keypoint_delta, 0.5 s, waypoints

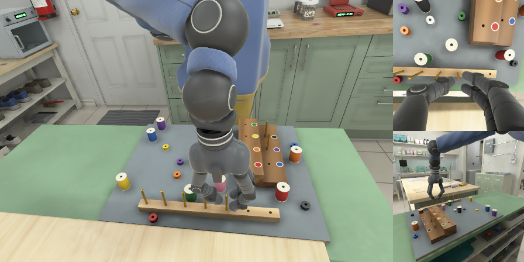R 26 421 302, 8 100 5, 99 -8 -15, 13, tips 0 -18 177, 15 17 178, -15 16 178. Camera 509, -5 61 79, 100 9 0

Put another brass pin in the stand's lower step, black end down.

R501500500512499498487501501t500509500i500490500m500493500
